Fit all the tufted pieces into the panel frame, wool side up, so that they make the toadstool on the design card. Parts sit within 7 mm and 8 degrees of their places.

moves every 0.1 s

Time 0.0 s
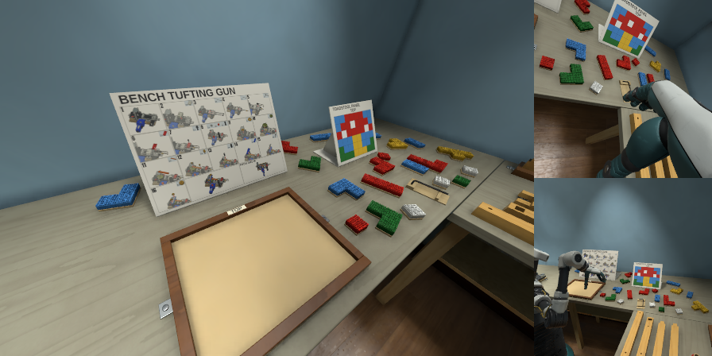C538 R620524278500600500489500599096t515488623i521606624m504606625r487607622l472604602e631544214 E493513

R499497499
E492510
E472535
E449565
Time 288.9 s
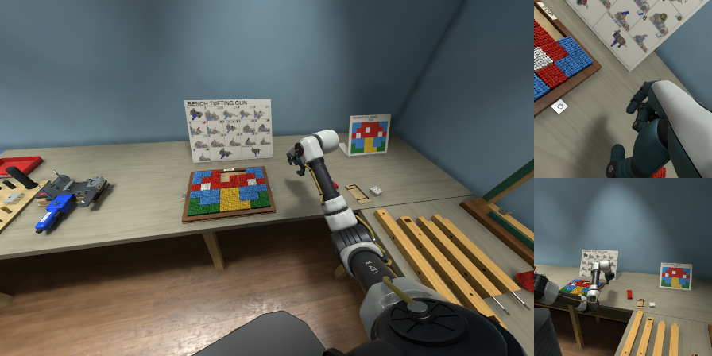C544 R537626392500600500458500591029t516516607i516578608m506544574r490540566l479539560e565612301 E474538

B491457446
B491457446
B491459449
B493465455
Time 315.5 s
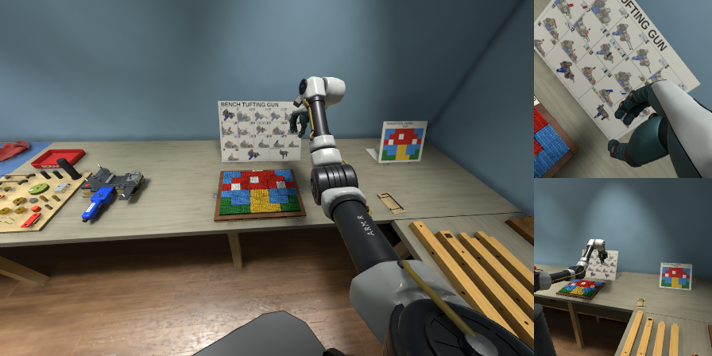C544 R538595418500600500456500590030t515525625i524570626m506569626r490540566l479539560e545577324 E474538

R504493500500499500500t500501500r499500500l501500500
Rt500505499i500495499m500495499r500500499l500500499
R499498498t501508498i500495499m500495499r500500497l500500497
Rt500501501i500498501m500498501r500500501l500500501
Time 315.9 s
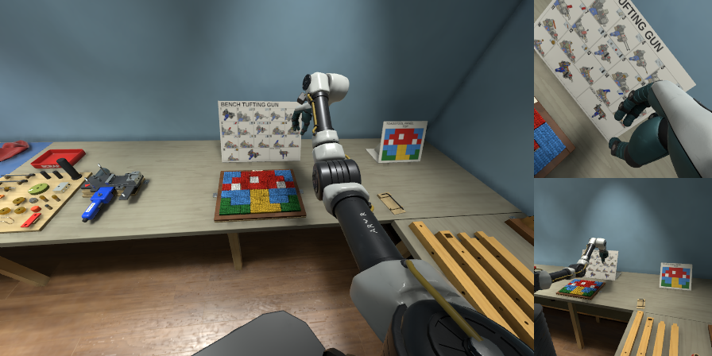C544 R540593419500600500455500589021t515530623i524566624m506566624r490540565l478539558e546575324 E474538

Rt500500501i500502501m500501501r500500501l500500501
Rt499496501i500502501m500501501r500500502 B503495498
Rt500499500i500499500 B506487494
B510479489
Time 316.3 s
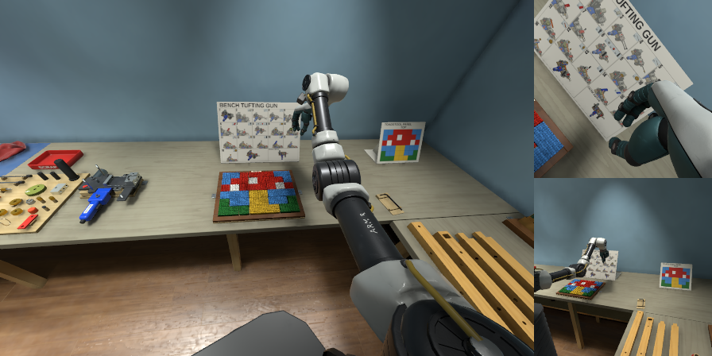C544 R540593419500600501455499589023t515529624i524567625m506566625r490540566l478539559e547575326 E474538

B514471486
B518464482
B521458479
B523453476
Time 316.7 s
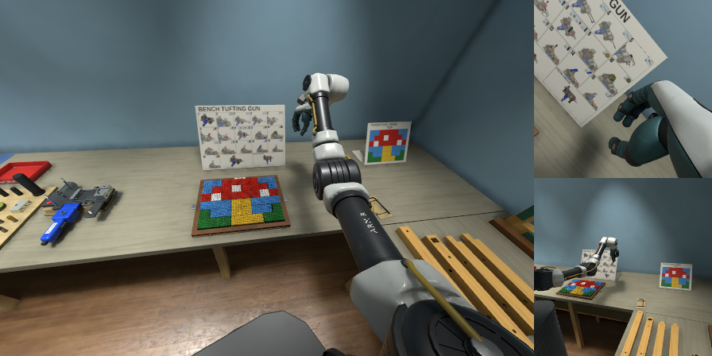C544 R540593419500600500455500589022t515529624i524565625m506566625r490540566l478539559e546575325 E474538

B525447474
B526444472
B527441471
B529439470
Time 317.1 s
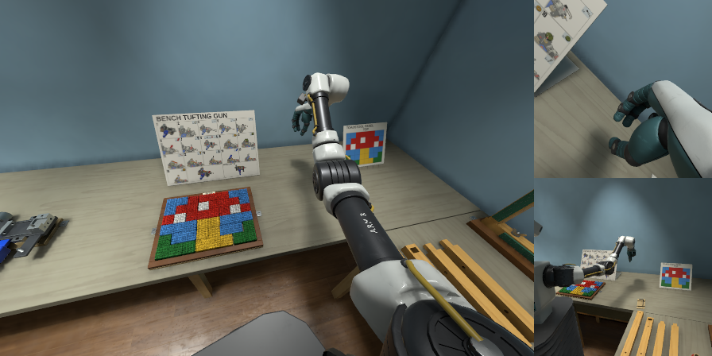C544 R540594419500600500455500589022t515529624i524565625m506566625r490540566l478539559e546575324 E474538

B530438469
B529438469
B528439470
B527442471
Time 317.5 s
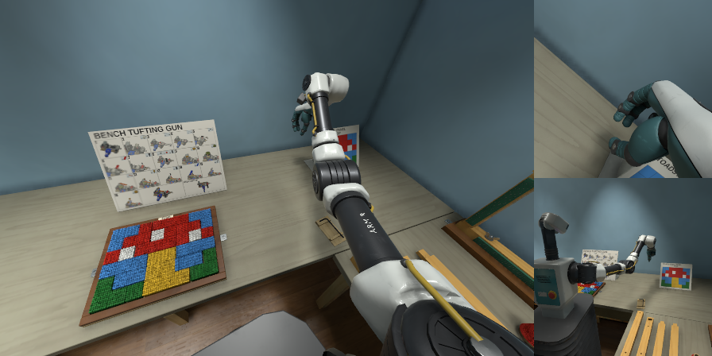C544 R540594418500600500455500589022t515529624i524565625m506566625r490540566l478539559e546575324 E474538

B526446473
B524449475
B522454477
B519461480
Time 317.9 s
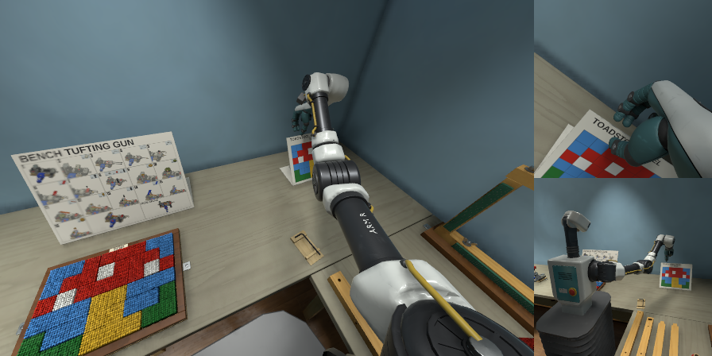C544 R540593418500600500455500589022t515529624i524565625m506566625r490540566l478539559e545575324 E474538

B516468484
B513474487
B509481491
B505490495
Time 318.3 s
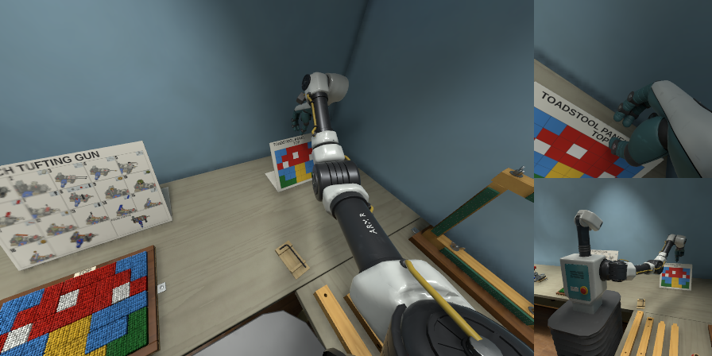C544 R539593418499600500455500589022t515529624i524565625m506566625r490540566l478539559e545575323 E474538

hold
hold
hold
hold
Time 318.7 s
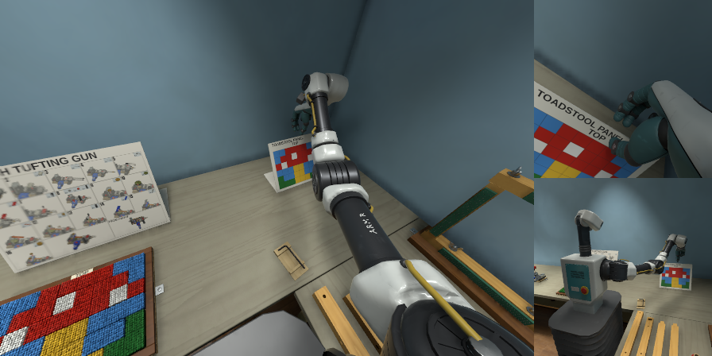C544 R540593418500600500455500589022t515529624i524565625m506566625r490540566l478539559e546575325 E474538

hold
hold
hold
hold
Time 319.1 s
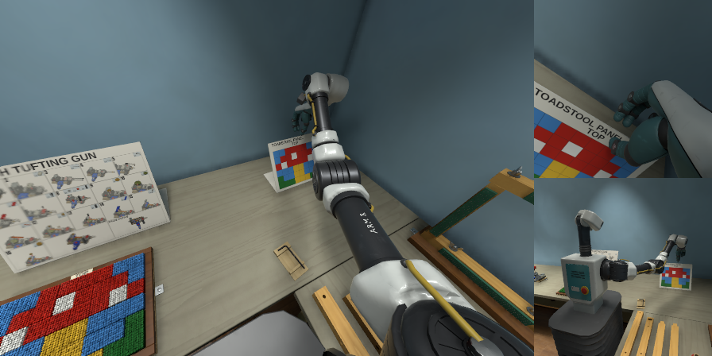C544 R540593418499600500455500589022t515529624i524565625m506566625r490540566l478539559e546575324 E474538

hold
hold
R496504499
R492509500
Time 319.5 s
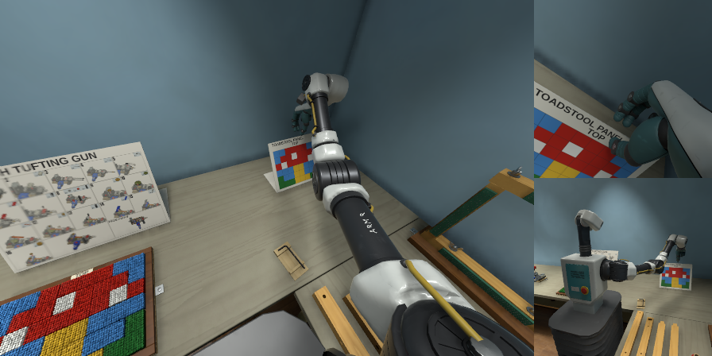C544 R539594419500600500455500589022t515529624i524565625m506566625r490540566l478539559e545575324 E474538

R491514500500499500500
R493516500
R497515499
R499512498
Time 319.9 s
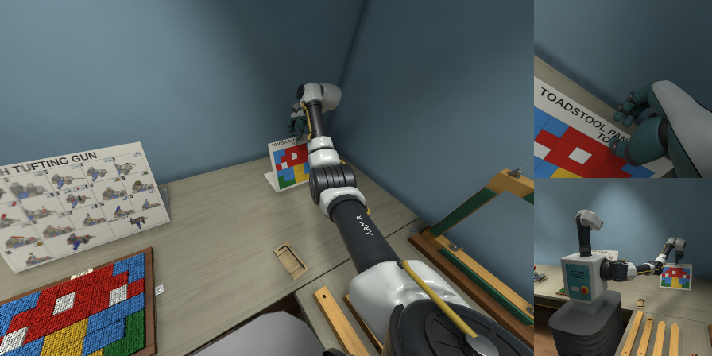C544 R537601419500600500454500589022t515529624i524565625m506566625r490540566l478539559e545578324 E474538

R500506498
hold
hold
Rt500504500i500495500m500495500
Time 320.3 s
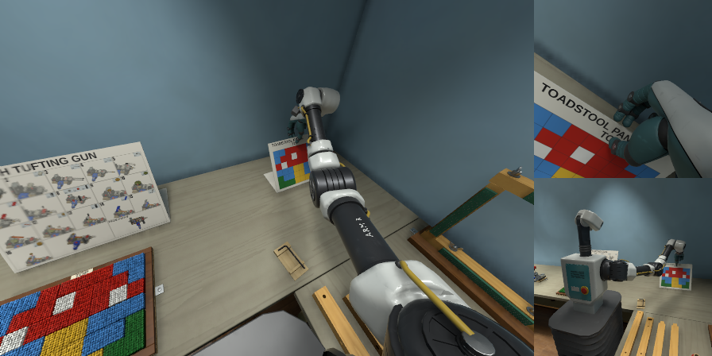C544 R537603419499600500454500589022t515529624i524565625m506566625r490540566l478539559e545580323 E474538

hold
Rt500504500i500495500m500495500
Rt500504500i500495500m500495500
Rt500504500i500495500m500495500
